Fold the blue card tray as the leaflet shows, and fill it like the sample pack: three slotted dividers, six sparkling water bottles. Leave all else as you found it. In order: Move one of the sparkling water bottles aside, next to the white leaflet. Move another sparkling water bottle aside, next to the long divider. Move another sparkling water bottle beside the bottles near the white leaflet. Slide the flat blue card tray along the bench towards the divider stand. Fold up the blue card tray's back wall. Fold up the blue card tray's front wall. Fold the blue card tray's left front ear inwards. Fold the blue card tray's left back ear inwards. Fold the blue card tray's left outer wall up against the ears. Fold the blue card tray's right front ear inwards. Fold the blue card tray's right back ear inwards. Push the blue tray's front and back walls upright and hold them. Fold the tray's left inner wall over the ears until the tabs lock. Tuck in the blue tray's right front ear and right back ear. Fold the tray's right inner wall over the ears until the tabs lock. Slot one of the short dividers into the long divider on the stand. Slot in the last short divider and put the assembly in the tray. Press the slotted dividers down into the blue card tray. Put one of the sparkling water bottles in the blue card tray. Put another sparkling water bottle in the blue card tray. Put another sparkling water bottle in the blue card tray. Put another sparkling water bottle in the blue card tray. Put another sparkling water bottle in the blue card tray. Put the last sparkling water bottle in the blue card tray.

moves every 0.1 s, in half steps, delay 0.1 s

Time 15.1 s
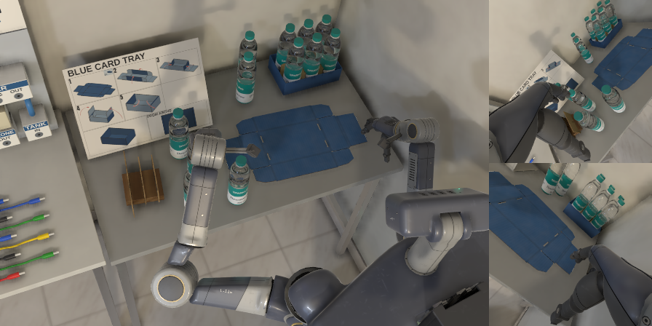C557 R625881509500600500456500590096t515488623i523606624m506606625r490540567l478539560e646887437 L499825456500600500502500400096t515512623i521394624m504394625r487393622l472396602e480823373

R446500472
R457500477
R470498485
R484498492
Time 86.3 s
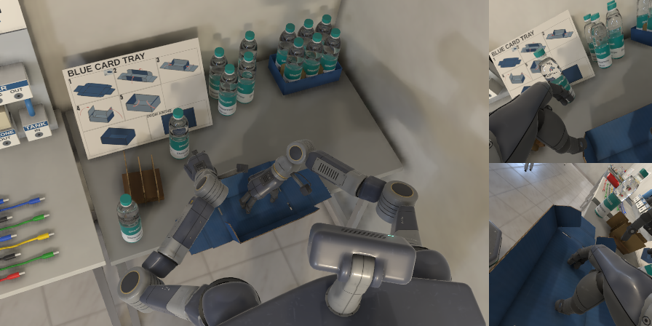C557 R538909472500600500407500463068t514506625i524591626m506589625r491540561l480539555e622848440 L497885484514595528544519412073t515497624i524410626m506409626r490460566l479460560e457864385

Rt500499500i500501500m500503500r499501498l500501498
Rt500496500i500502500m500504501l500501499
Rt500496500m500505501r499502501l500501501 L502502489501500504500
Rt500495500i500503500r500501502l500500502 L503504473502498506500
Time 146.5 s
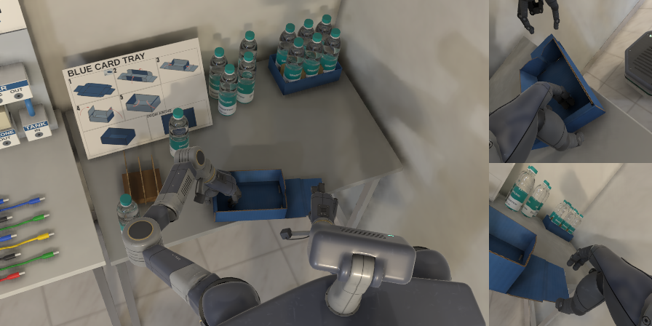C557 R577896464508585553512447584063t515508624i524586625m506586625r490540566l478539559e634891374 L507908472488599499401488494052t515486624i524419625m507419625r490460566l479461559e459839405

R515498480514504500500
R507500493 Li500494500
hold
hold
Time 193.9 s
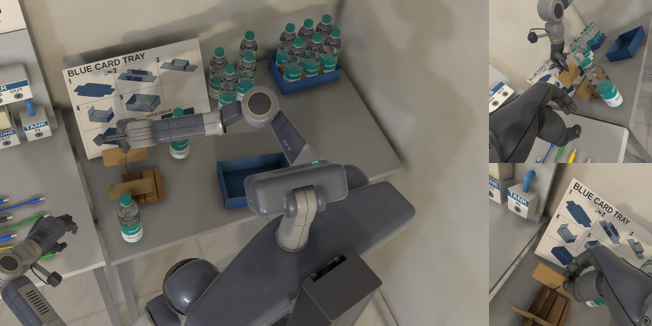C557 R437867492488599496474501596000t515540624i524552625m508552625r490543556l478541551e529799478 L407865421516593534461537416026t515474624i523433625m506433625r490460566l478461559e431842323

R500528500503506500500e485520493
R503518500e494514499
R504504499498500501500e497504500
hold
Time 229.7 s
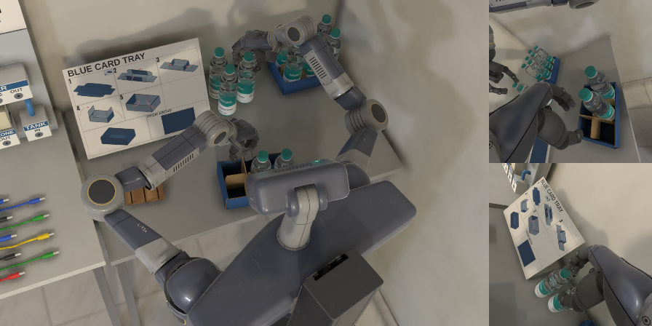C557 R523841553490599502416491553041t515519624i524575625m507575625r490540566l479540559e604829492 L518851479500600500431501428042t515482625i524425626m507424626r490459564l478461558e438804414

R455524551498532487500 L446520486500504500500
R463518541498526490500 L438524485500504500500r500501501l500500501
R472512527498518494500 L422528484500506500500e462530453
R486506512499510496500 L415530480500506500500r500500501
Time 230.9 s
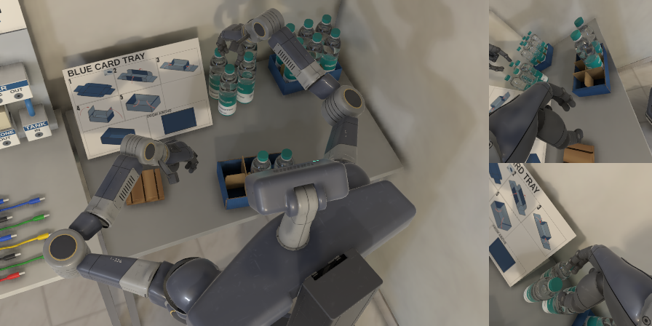C557 R513847564500600500431500572041t515519624i524575625m507575625r490540566l479540559e587822498 L478865471500600500423500436042t515482625i524425626m507425626r490460566l478461560e420821388

hold
hold
hold
L502500499
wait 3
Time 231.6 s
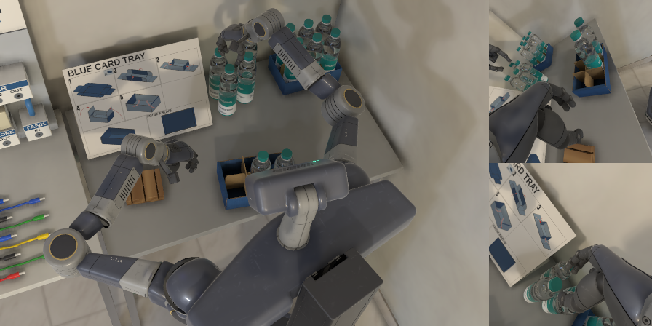C557 R514847564500600500431500572041t515519624i524575625m507575625r490540566l479540559e587822498 L479865471500600500423500436042t515482625i524425626m507425626r490460566l478461560e420821388

R499514498
R497532500
R496548501
R497554500e499528498
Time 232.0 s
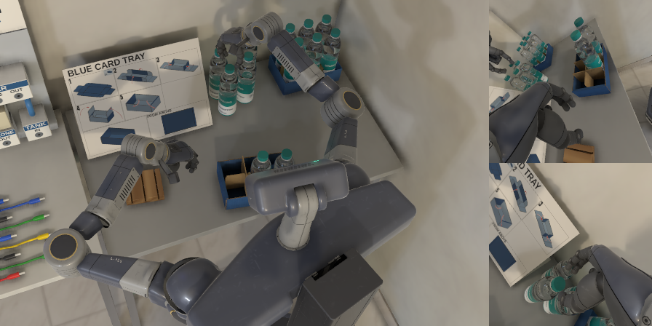C557 R513851564500600500431500572041t515519624i524575625m507575625r490540566l479540559e587824497 L479865471500600500423500436042t515482625i524425626m507425626r490460566l478461560e420821389

R499548498e505520497
R500534497e503514498
R500516497e499510498
R500504497e494508499
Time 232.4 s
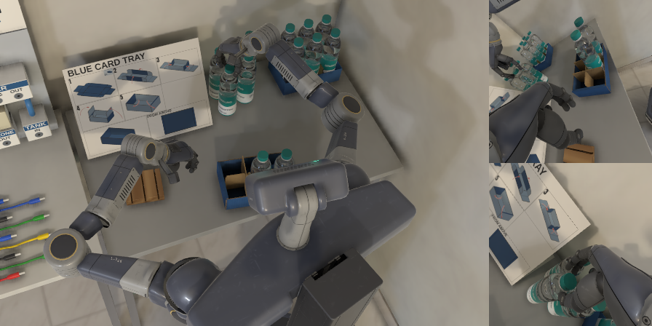C557 R513861565500600500431500572041t515519624i524575625m507575625r490540566l479540559e588829497 L479865471500600500423500436042t515482625i524425626m507425626r490460566l478461560e420821388

Re497500500
Rt500504500i500496500m500497500
Rt500505500i500495500m500496500
Rt500505500i500495500m500496500
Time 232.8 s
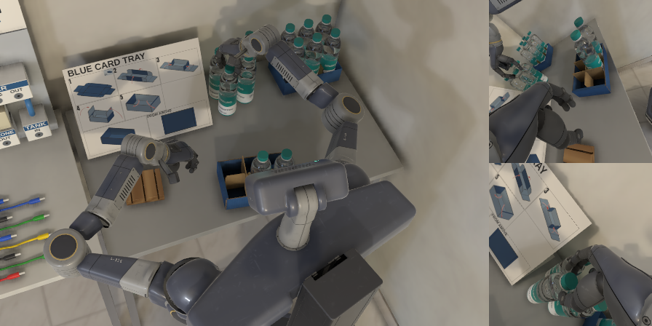C557 R513862565500600500431500572038t515520624i523573625m507574625r490540566l479540559e589829497 L479865471500600500423500436042t515482625i524425626m507425626r490460566l478461560e420821389

Rt500504500i500495500m500496500
Rt500499500i500495500m500496500
Ri500495500m500496500
Ri500495500m500496500
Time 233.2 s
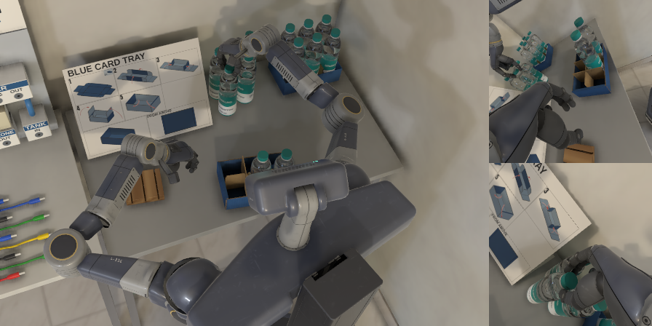C557 R513862565500600500431500572030t515523624i524567625m506568625r490540566l479540559e589829497 L479865471500600500423500436042t515482625i524425626m507425626r490460566l478461560e420821389

Ri500495500m500496500
Ri500495500m500496500
Ri500499500m500496500
Ri500501500m500496501
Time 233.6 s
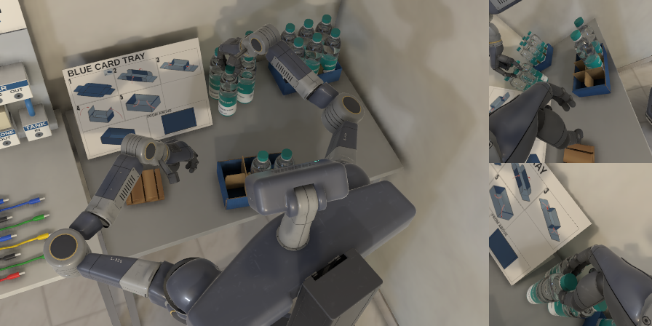C557 R513862565500600500431500572027t515521624i524562626m506563625r490540566l479540559e589829497 L479865471500600500423500436042t515482625i524425626m507425626r490460566l478461560e420821389

Rm500496501
Rt500505499i500496499m500499499
Rt501514498i499492498m499496497r500500498l500500499
Rt501520495i498490497m499493496r500500497l500500497
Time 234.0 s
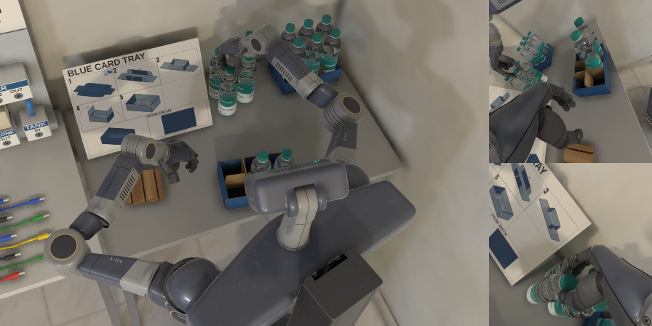C557 R513861565500600500431500572025t515522624i524562625m507562626r490540566l479540559e589829497 L479865471500600500423500436042t515482625i524425626m507425626r490460566l478461560e420821388

Rt501518496r500500497
Rt501513497i499492497m500494497r500500497l501500498
Rr500500497l501501498
Rr500500497l501501498
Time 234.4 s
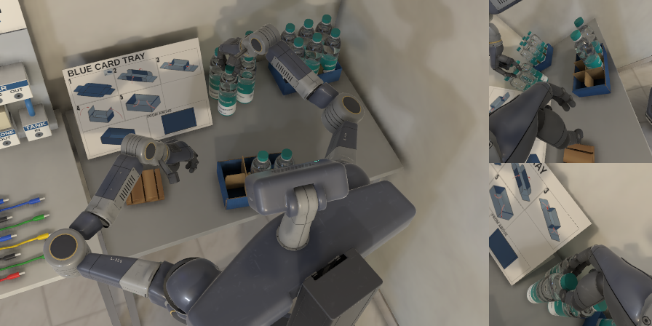C557 R513862565500600500431500572023t515524624i524562625m506562625r490540562l479540556e589829497 L479865471500600500423500436042t515482625i524425626m507425626r490460566l478461560e420821389

Ri499492498r500500497l500500498
Rr500500497l500500498
hold
R500496497r500501498l500501498
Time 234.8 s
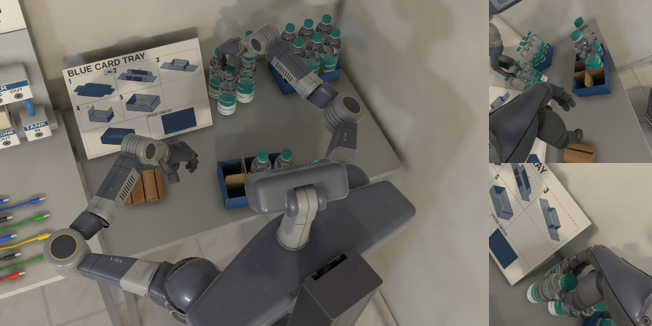C557 R513862565500600500431500572023t515523624i524562625m506562625r490540559l479540553e589829497 L479865471500600500423500436042t515482625i524425626m507425626r490460566l478461560e420821389

R500482497
R500466493
R499450471501494502500t501516496i498491497m500493497r500501499l500501499
R498440445500488500500t502518496i498490497m500492497
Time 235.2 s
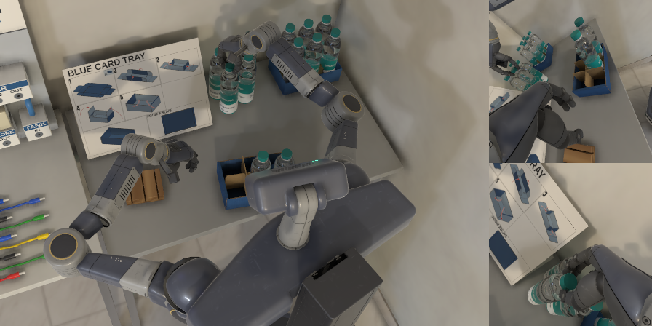C557 R513858564500600500430500572023t515523624i525562626m506562625r490541557l479541552e588828497 L479865471500600500423500436042t515482625i524425626m507425626r490460566l478461560e420821389

R498444421500484500500t502520495r499501499
R499456405500480500500r499501499
R501462401500480500500i497489496m499491496e535500490
R502462403500480500500r500502499e529494492
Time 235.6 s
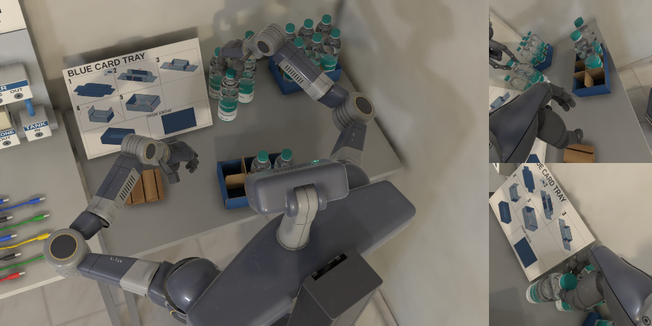C557 R513847546500600501421500562023t515524624i525562626m506562625r490542556l478542551e595827496 L479865471500600500423500436042t515482625i524425626m507425626r490460566l478461560e420821388

R504462402497478500500e526496492
R503462400497478500500e520494493
R505466399499478498500e520494493
R506470398500478500500e515496494
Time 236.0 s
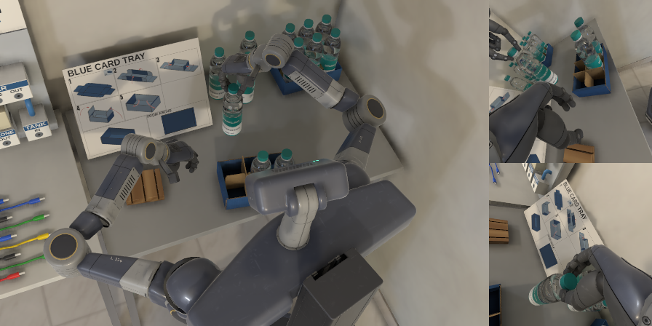C557 R514841528500600501414500550023t515524624i523562626m506561625r490543556l478542551e602826493 L479865471500600500423500436042t515482625i524425626m507425626r490460566l478461560e420821389

R506478398498478501500e517500493
R508486397497478500500e511504495
R508494397497478500500e511506495 L500500497
R509498398498480501500
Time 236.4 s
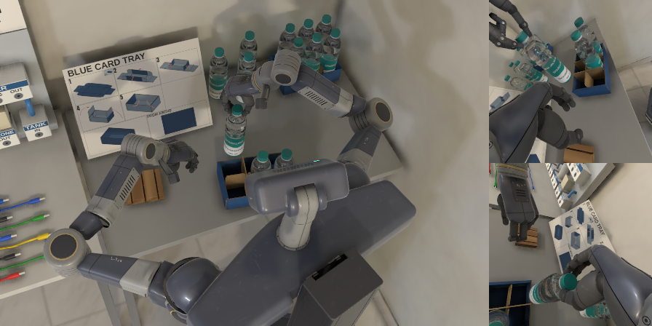C557 R516837503500600501406500533023t515524624i523562626m506561625r490543556l478542551e607826492 L479865471500600500423500436042t515482625i524425626m507425626r490460566l478461560e420821389

R510502403500480500500
R510504414499482498500
R505502435497486500500
R503500456498492501500
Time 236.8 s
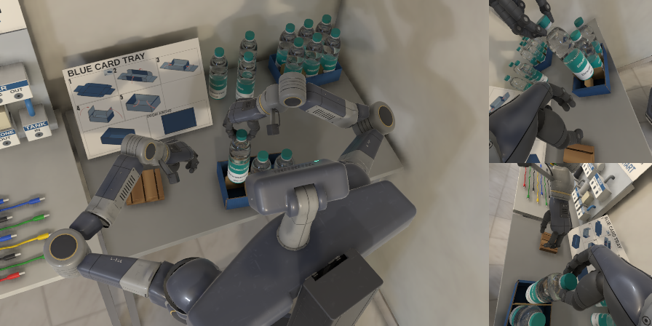C557 R519838483500600501402500519023t515524624i523562626m506561625r490543556l478542551e609828491 L479865471500600500423500436042t515482625i524425626m507425626r490460566l478461560e420821389

R501498477
R501496492e503494500
R500496497499498498500t501519495i499489496
hold
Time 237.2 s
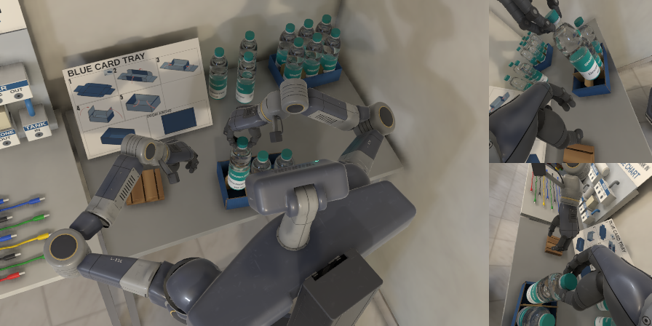C557 R519838479500600500401500517023t515524624i523562626m506561625r490543556l478542551e609828490 L479865471500600500423500436042t515482625i524425626m507425626r490460566l478461560e420821389

R500496497500500500500
R500498497
R501506494
R501518494
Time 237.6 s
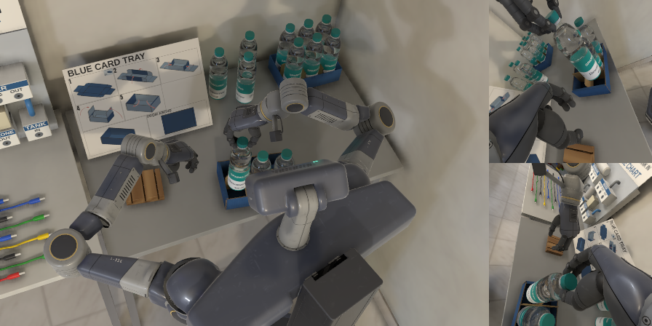C557 R519839479500600500401500517023t515524624i524562625m506561625r490543556l478542551e609828490 L479865471500600500423500436042t515482625i524425626m507425626r490460566l478461560e420821389

R501528494
R500534497
R502544499
R500552500e513538484
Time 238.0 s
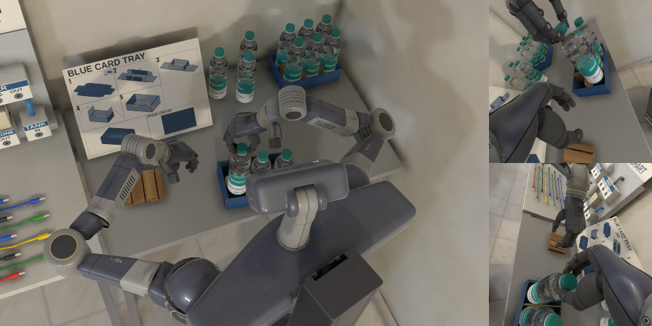C557 R519846479500600500401500517023t515524624i524562625m506561625r490543556l478542551e610834489 L479865471500600500423500436042t515482625i524425626m507425626r490460566l478461560e420821389

R499552498e515536482
R502544499e513532484
R502532499
R500520497
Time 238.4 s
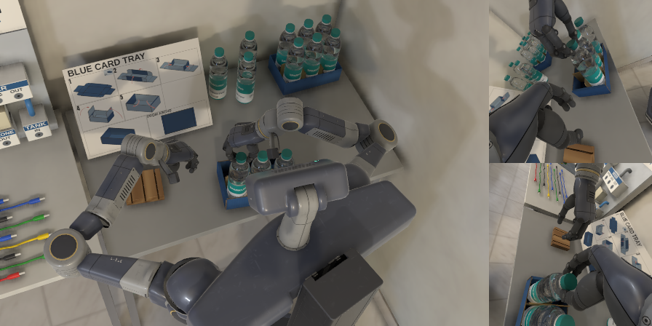C557 R519858479500600500401500517023t515524624i524562625m506561625r490543556l478542551e613842485 L479865471500600500423500436042t515482625i524425626m507425626r490460566l478461560e420821389

R500508497
R500500497
hold
hold
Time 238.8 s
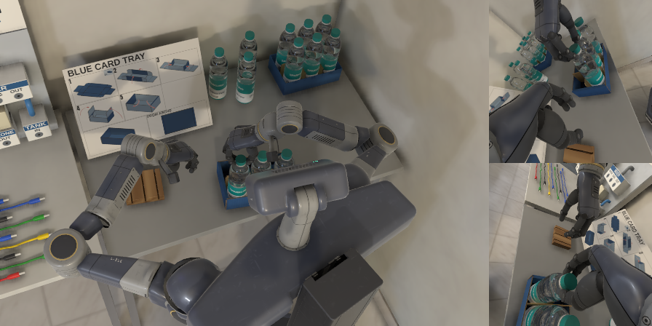C557 R519861479500600500401500517023t515524624i524562625m506561625r490543556l478542551e614844483 L479865471500600500423500436042t515482625i524425626m507425626r490460566l478461560e420821389

R500498497t500510498i499494498m500496498
Rt499500500i500499500m500499500
Rt500498500i500501500m500501500
Rt500498500i500503500m500503500
Rt501497500i500504500m500504500
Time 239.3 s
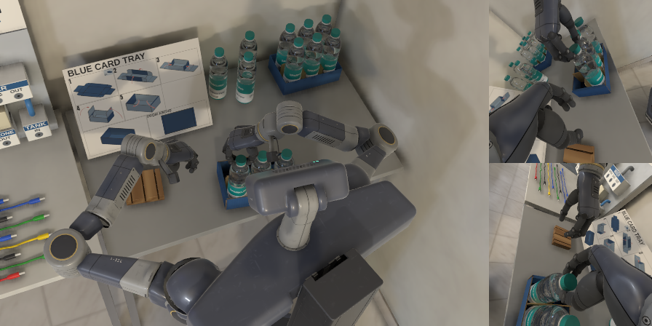C557 R519861479500600500401500517026t514522625i524562626m506562625r490543556l478542551e614844483 L479865471500600500423500436042t515482625i524425626m507425626r490460566l478461560e420821389

Rt501494500i500511500m500511500r500499502l500499501
Rt500496500i500510500m500510500r500496504l501498505
Rt500499500r500499505l500499503
Ri499503500r500499503l501498505
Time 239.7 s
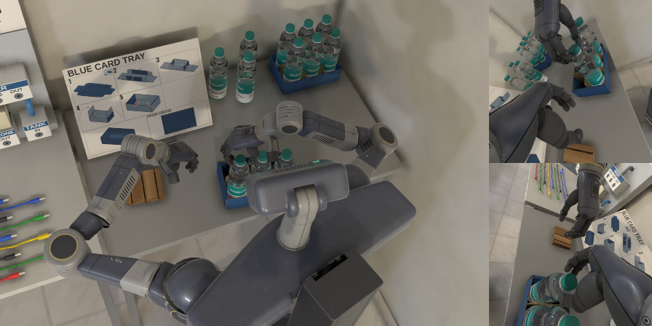C557 R519860479500600500401500517040t515517625i524572626m506572625r490542558l478541553e614844484 L479865471500600500423500436042t515482625i524425626m507425626r490460566l478461560e420821389

Rr500501504l500499504
Rt500501500m501501500
Rr500500503
R500490497r500500502l501500501
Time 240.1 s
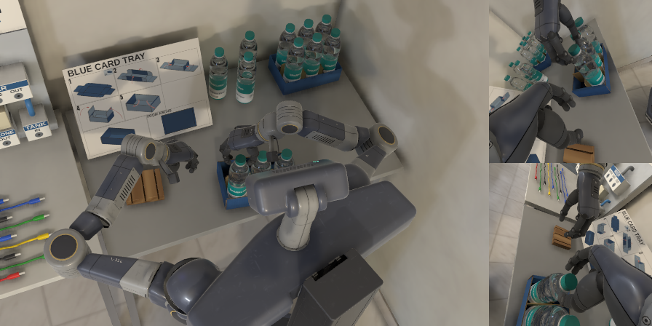C557 R519860479500600500401500517042t515518625i523575626m506575625r490541563l478539558e614844484 L479865471500600500423500436042t515482625i524425626m507425626r490460566l478461560e420821389

R500474497l501500501
R500456507500502500500r500499501
R503438522500506500500r500499501
R506446547500514500500e498458514
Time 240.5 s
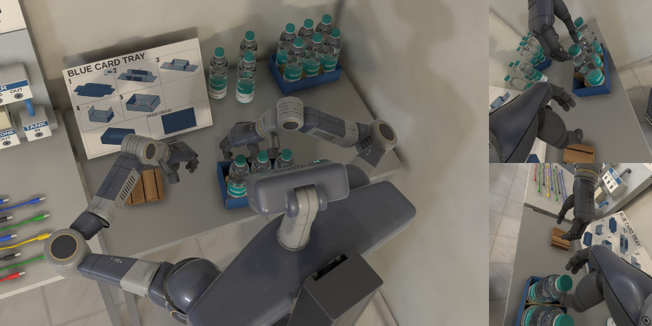C557 R519855480500600500402500517042t515518625i523575626m507575625r490541565l479539559e612841486 L479865471500600500423500436042t515482625i524425626m507425626r490460566l478461560e420821389

R510472576500524500500e505474504
R514492596500530500500e506490498
R514498603500532500500e504492499
R514498603502532499500
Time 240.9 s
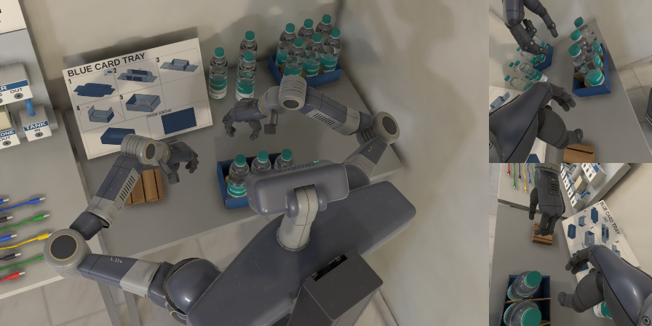C557 R521848496500600499406500533042t515518625i523575626m507575625r490540566l479539559e613835487 L479865471500600500423500436042t515482625i524425626m507425626r490460566l478461560e420821389

R513496601503530500500
R512496600503530500500
R512498600502530499500e488484511
R513498601500532500500e480482514
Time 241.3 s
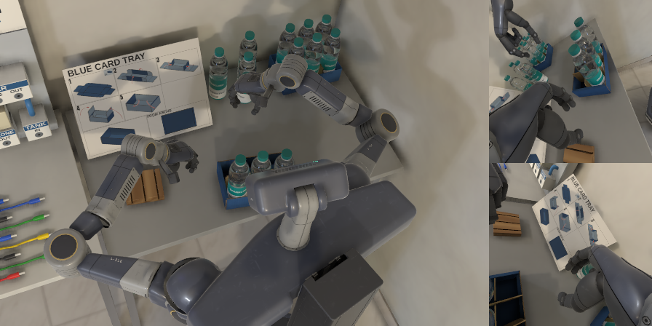C557 R523847519500600500416500555042t515518625i523575626m507575625r490540566l479539559e612833488 L479865471500600500423500436042t515482625i524425626m507425626r490460566l478461560e420821389

R513496601503532500500e474482516
R513496601503530500500e473480517
R512496600503530500500e467478519
R512496600503532500500e458480520
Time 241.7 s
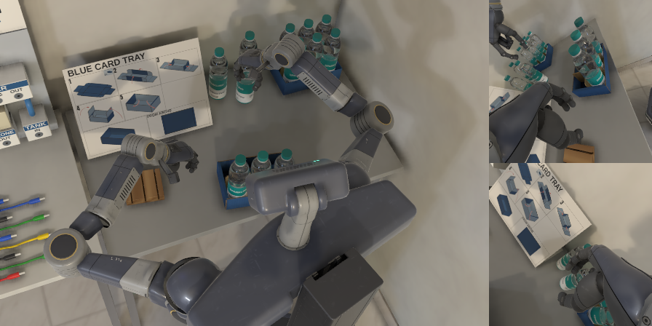C557 R526847540500600499430501571042t515518625i523575626m507575625r490540566l479539559e607828491 L479865471500600500423500436042t515482625i524425626m507425626r490460566l478461560e420821389

R513496601503532500500e452474522
R512498597502530499500e448474520
R510496591502528499500e442472519
R508494573503522500500
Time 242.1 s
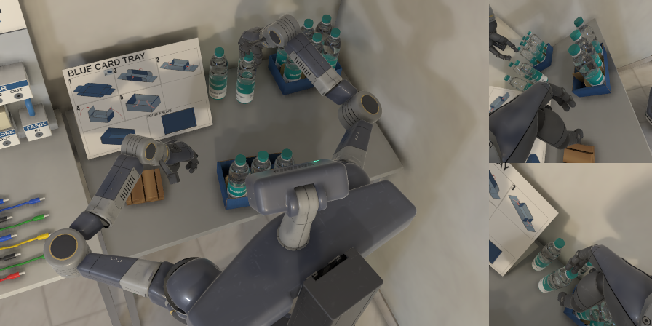C557 R529847566501600499451501587042t515518625i523575626m507575625r490540566l479539559e597823495 L479865471500600500423500436042t515482625i524425626m507425626r490460566l478461560e420821389

R507496551503516500500
R504496529503510500500
hold
R499498498
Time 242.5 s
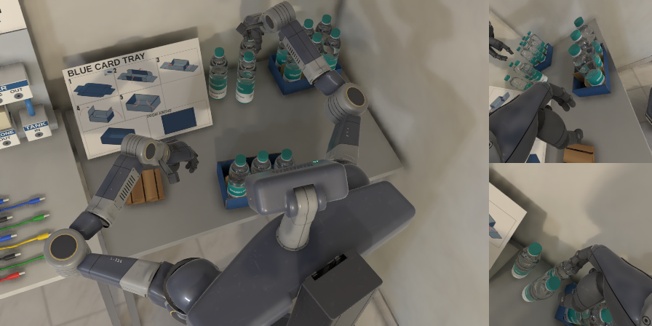C557 R530847579500600500463500593042t515518625i523575626m507575625r490540566l479539559e589819497 L479865471500600500423500436042t515482625i524425626m507425626r490460566l478461560e420821389

hold
hold
R495514496
R492532496
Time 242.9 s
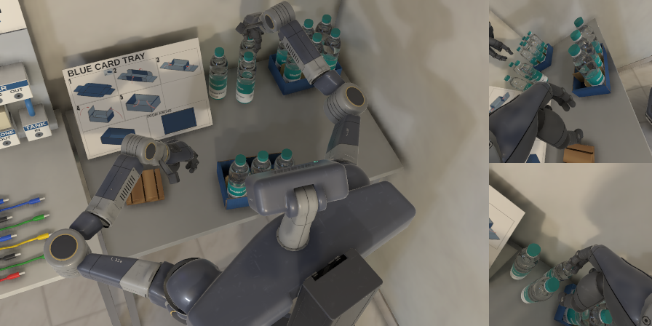C557 R530847579500600500463500593042t515518625i523575626m507575625r490540566l479539559e588819497 L479865471500600500423500436042t515482625i524425626m507425626r490460566l478461560e420821389

R491548494
R494554495
R497548495
R499534496
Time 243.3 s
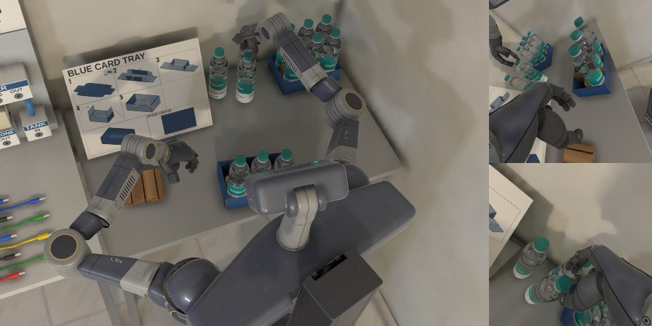C557 R528858579500600500463500593042t515518625i523575626m507575625r490540566l479539559e589825497 L479865471500600500423500436042t515482625i524425626m507425626r490460566l478461560e420821389

R499516496
hold
hold
Rt500505500i500494500m500495500
R500498497
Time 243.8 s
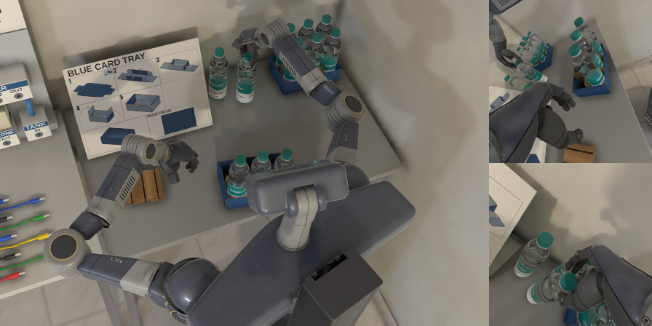C557 R528861578500600500463500593042t515518625i523575626m507575625r490540566l479539559e589828497 L479865471500600500423500436042t515482625i524425626m507425626r490460566l478461560e420821389

Rt500505500i500494500m500495500
Rt500505500i500494500m500495500
Rt500499500i500494500m500495500
Rt500499500i500494500m500495500
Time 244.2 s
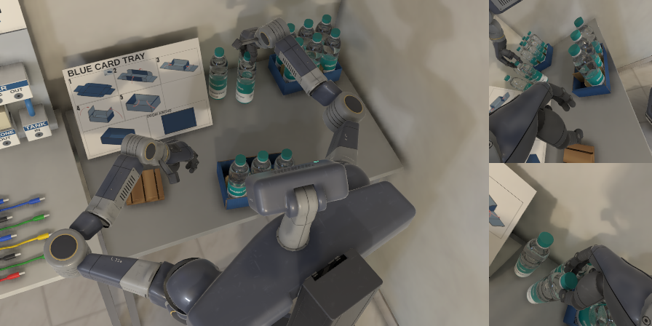C557 R528862578500600500463500593028t515524625i523567626m507568625r490540566l479539559e589828497 L479865471500600500423500436042t515482625i524425626m507425626r490460566l478461560e420821389

Ri500493499m500495500
Ri500499499m500495500
Rm500495500
Rm500495500
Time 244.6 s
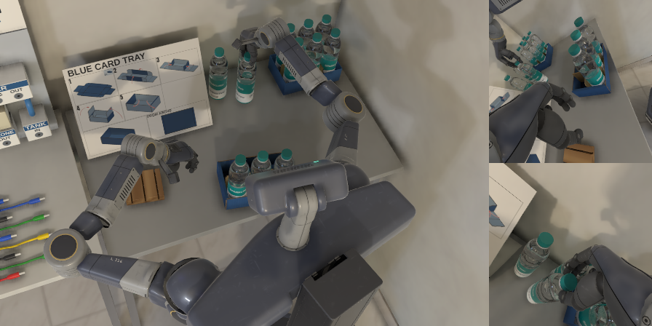C557 R528862578500600500463500593026t515521625i524563625m507563625r490540566l479539559e589828497 L479865471500600500423500436042t515482625i524425626m507425626r490460566l478461560e420821389

Rt501510498i499495499m499497498
Rt501516496i499492498m499496497r500500497l500500497
Rt500512498i500495499m500497498
Rt500512498i499494499m500495498r500500497
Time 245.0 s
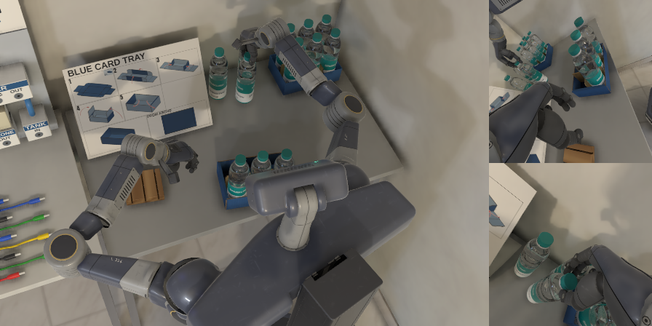C557 R528862578500600500463500593024t515524624i524563625m506562625r490540564l479539558e589828497 L479865471500600500423500436042t515482625i524425626m507425626r490460566l478461560e420821389

Rt501514497i499493498m500494497r500500497l501501498
Rt501515497i499492498m499493497l501501498
Rr500500497l501501498
Rt501516496r500500497l500500498
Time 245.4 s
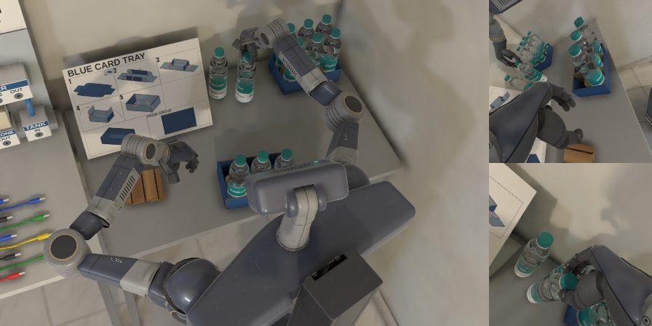C557 R528862578500600500463500593023t515524624i524562625m506562625r490540561l479540555e589828497 L479865471500600500423500436042t515482625i524425626m507425626r490460566l478461560e420821389

R500488497i498491497m500493497l500500498
R500472497r500501498l500500498e494480502
R503456480500498500500t501517496i498490497m500492497l500501498e509478499
R511448453500492500500t501519495i498489497m500491497r500501499e533484494
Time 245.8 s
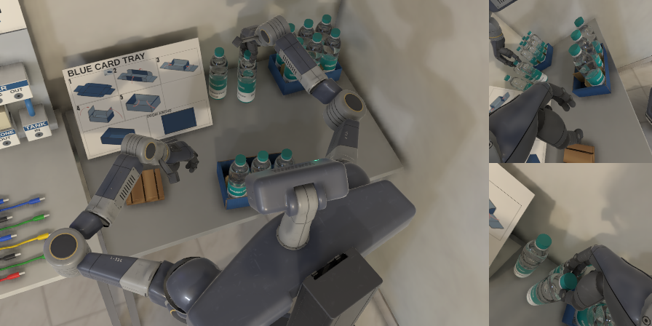C557 R528858578500600500463500593023t515524624i524563625m506562625r490541558l479540552e589826497 L479865471500600500423500436042t515482625i524425626m507425626r490460566l478461560e420821388

R520448427500486500500t501520494i498489496m500491496r499501499e554496486
R524454409500480500500l500501499e562506481
R526462401500478500500r499501499e565512474
R526468398500478500500e564506472
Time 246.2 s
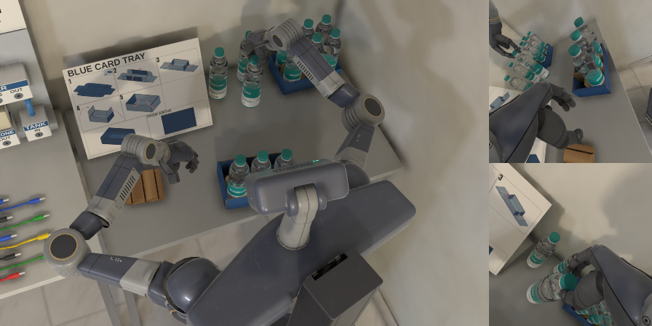C557 R533849562500600501452499588023t515524624i524562625m506562625r490542557l478542551e601826494 L479865471500600500423500436042t515482625i524425626m507425626r490460566l478461560e420821388

R525468397498478501500e560504470
R523468398497478500500
R523468398497478500500
R525472397497480500500
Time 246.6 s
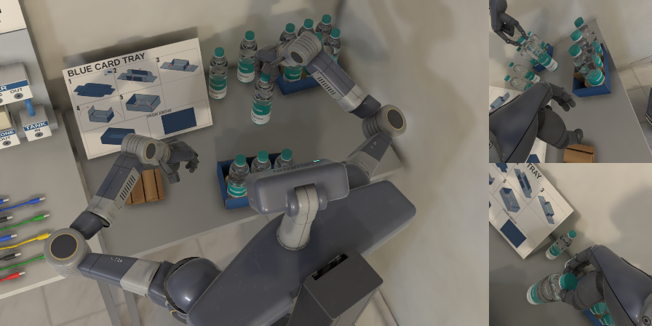C557 R539843540500600501438500579023t514524624i524562625m506562625r490542556l478542551e615828487 L479865471500600500423500436042t515482625i524425626m507425626r490460566l478461560e420821388

R525472397500480500500e541506468
R525474397500478500500e539504468
R522480399497478500500e531508471
R519488406497480500500e531514471
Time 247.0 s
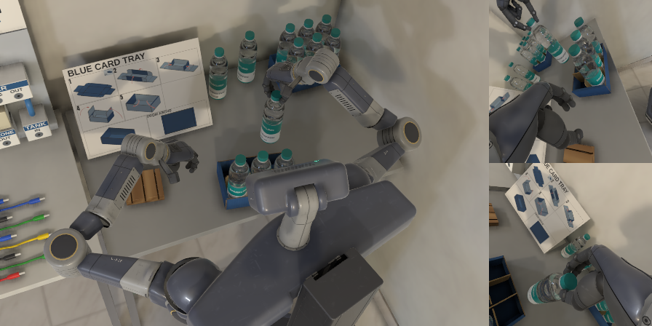C557 R544839521500600501428499570023t514524624i524562625m506562625r490542556l478542551e625830480 L479865471500600500423500436042t515482625i524425626m507425626r490460566l478461560e420821389

R517494420498484501500e523514474
R513498442498488501500e516516481
R507496465498492501500e506508491
R501496484e502500499
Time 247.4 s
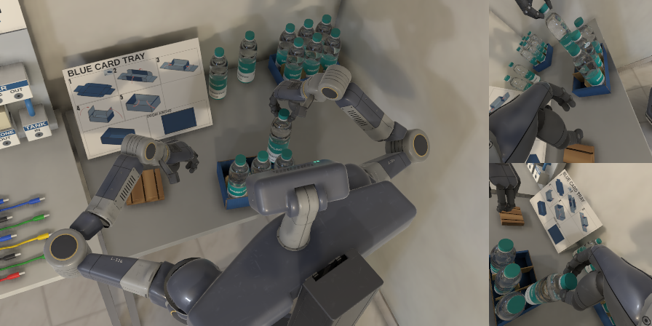C557 R549838503500600501420500560023t514524624i524562625m506562625r490542556l478542551e631833473 L479865471500600500423500436042t515482625i524425626m507425626r490460566l478461560e420821389

hold
hold
hold
Rt503520495r500501500
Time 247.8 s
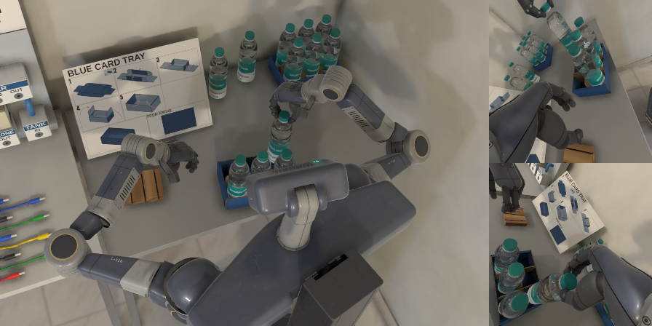C557 R549838502500600500419500559023t514524624i524562625m506562625r490542556l478542551e631833473 L479865471500600500423500436042t515482625i524425626m507425626r490460566l478461560e420821389

hold
R499494496
hold
hold
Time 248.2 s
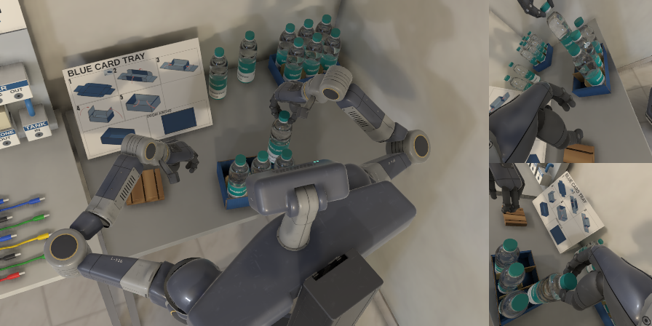C557 R549838502500600500419500559023t515524624i524562625m506561625r490543556l478542551e631833473 L479865471500600500423500436042t515482625i524425626m507425626r490460566l478461560e420821389

hold
R499508496
R499520496
R500528497
